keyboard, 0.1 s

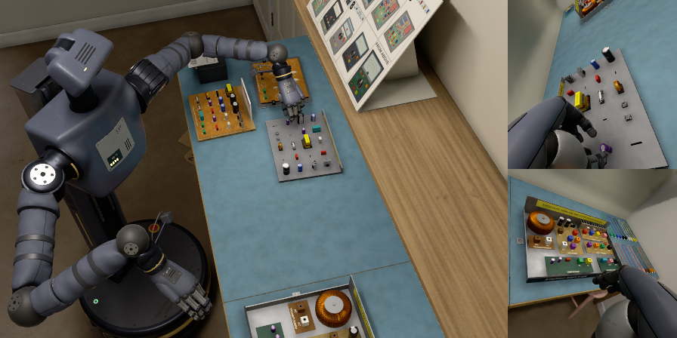R -232 1262 653, 0 100 0, 87 0 -50, 96, tips 15 -12 123, 21 106 124, 4 106 125, -13 107 122, -28 104 102. L 42 1435 1430, 1 100 -3, -42 3 91, 12, tips 15 -28 125, 15 -66 125, 7 -44 75, -10 -40 66, -21 -39 59. Base. Camera 1486, -4 77 64, 100 6 0

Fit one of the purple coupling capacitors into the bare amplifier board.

L> f4 x1
